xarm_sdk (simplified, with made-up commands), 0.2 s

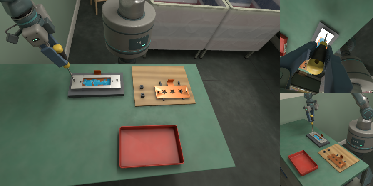R 348 -459 182, 9 25 -96, -99 13 -6, 29. Base. Camera 818 -426 604, -41 33 -85, 47 88 11
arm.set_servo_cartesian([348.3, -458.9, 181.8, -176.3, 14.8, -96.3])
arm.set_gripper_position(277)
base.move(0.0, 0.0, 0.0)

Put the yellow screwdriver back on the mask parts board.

arm.set_servo_cartesian([348.2, -458.4, 179.5, -176.5, 15.0, -96.4])
arm.set_gripper_position(2)
base.move(0.1, 0.1, 0.0)
